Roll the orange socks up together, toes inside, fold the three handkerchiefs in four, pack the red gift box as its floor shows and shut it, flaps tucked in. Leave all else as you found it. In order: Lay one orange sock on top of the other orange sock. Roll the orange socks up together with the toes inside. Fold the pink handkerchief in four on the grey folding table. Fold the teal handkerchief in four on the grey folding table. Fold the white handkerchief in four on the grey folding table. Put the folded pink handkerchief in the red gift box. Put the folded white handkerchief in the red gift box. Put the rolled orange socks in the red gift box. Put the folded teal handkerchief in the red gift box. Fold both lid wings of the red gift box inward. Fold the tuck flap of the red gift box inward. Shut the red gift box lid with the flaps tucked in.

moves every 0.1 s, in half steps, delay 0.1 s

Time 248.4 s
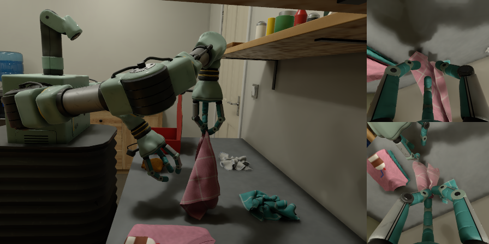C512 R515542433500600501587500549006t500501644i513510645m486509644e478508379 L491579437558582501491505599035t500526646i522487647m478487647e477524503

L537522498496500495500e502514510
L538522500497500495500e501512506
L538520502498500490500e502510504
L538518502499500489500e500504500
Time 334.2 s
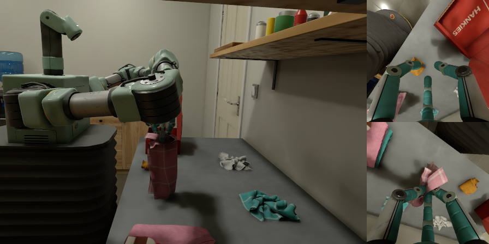C512 R481553454500600500493500600000t500487647i505502647m495503647e482514387 L466562548500600500527500596033t500524647i521488647m479488646e424507604

R454496497 L492496506
R470498497
R483498497
hold
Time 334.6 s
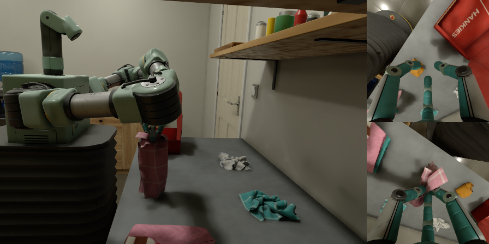C512 R474553454500600500493500600000t500487647i505502647m495503647e482515387 L465562549500600500527500596033t500524647i521488647m479488646e422507605

hold
hold
hold
hold
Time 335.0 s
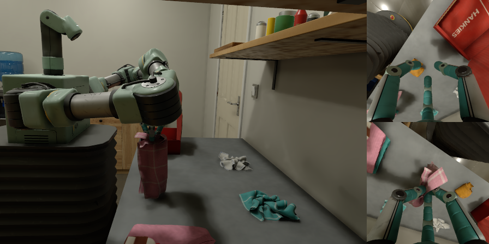C512 R474553454500600500493500600000t500487647i505502647m495503647e482515388 L465562549500600500527500596033t500524647i521488647m479488646e422507605

hold
hold
hold
R499498498502500499500
R496500502
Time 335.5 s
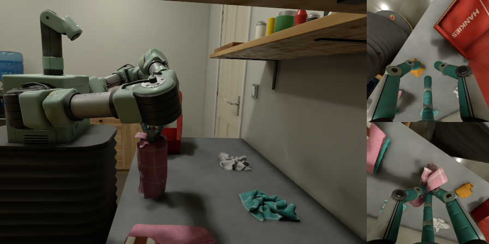C512 R474553454500600500493500600000t500487647i505502647m495503647e482516388 L465562549500600500527500596033t500524647i521488647m479488646e422507605

R497502508
R495506518
R494510529
R494516538
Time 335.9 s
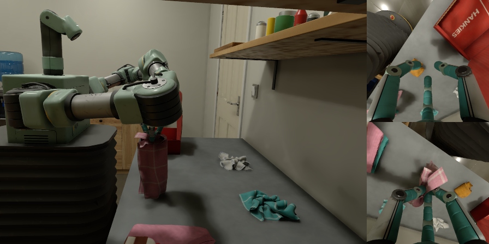C512 R474554455500600501493499600000t500487647i505502647m495503647e483516389 L465562549500600500527500596033t500524647i521488647m479488646e422507605

R493520545
R493524550
R493526552
R493528552
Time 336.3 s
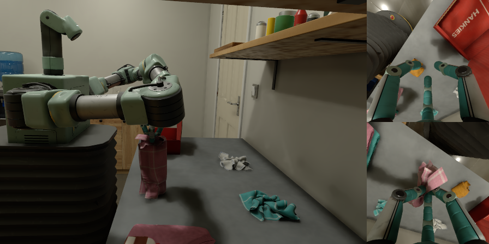C512 R473557463500600500493500600000t500487647i505502647m495503647e485518396 L465562549500600500527500596033t500524647i521488647m479488646e422507605

R493530552
R494530549
R494532549
R493534547
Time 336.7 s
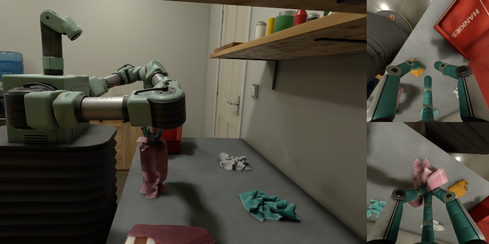C512 R472562471500600500493500600000t500487647i505502647m495503647e486521404 L465562549500600500527500596033t500524647i521488647m479488646e422507605

R493534547e504536551
R495534546e502534547
R495536546
R495536546
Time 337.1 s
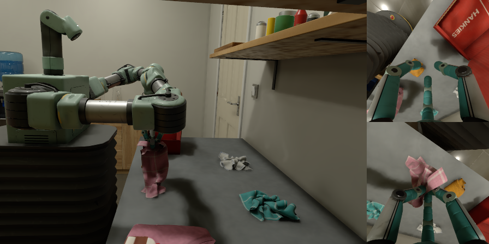C512 R472568479500600500493500600000t500487647i505502647m495503647e487526412 L465562549500600500527500596033t500524647i521488647m479488646e422507605

R493536547
R493536545
R493536545
R494536545
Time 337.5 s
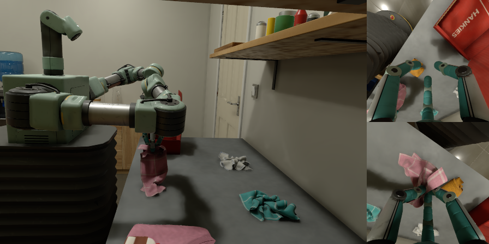C512 R471574486500600500493500600000t500487647i505502647m495503647e487530419 L465562549500600500527500596033t500524647i521488647m479488646e422507605

R494536545
R495538546
R494538545
R494536543
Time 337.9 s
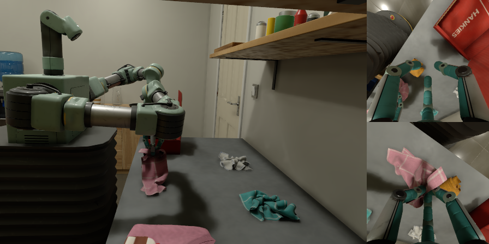C512 R471579493500600500493500600000t500487647i505502647m495503647e486534425 L465562549500600500527500596033t500524647i521488647m479488646e422507605

R495534540
R495530536
R498524528
R498516519
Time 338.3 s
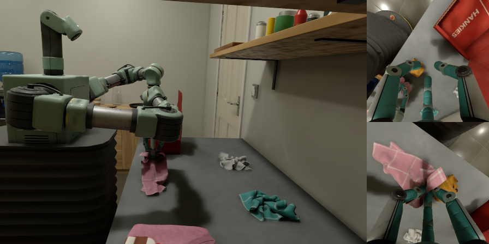C512 R470586500500600500493500600000t500487647i505502647m495503647e485538431 L465562549500600500527500596033t500524647i521488647m479488646e422507605

hold
hold
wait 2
R498492490
R498484481
